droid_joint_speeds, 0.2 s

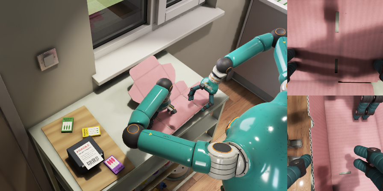R joints 101 73 -81 130 85 -50 79, 413 -74 71, 11 46 -88, 99 0 13, 65, tips 0 -45 146, 12 37 147, -12 37 147. L joints 92 49 -68 102 80 -89 -17, 488 98 17, 1 0 -100, -2 100 0, 122, tips 0 70 145, 12 -69 146, -12 -69 146. Torso joints 411. Base. Camera -142 800 1242, 49 -45 -75, -66 -75 2

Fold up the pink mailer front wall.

[-0.46, 0.80, 0.05, 0.30, 0.21, 0.53, -0.68, 0.53, 0.000, 0.032, -0.002, 0.000, -0.010, -0.002, 0.000, -0.010, -0.002, 0.00, 0.00, 0.00, 0.00, 0.00, 0.00, 0.00, 0.16, 0.000, 0.000, 0.000, 0.000, 0.000, 0.000, 0.000, 0.005, 0.000, 0.000, 0.000, 0.000, 0.00]
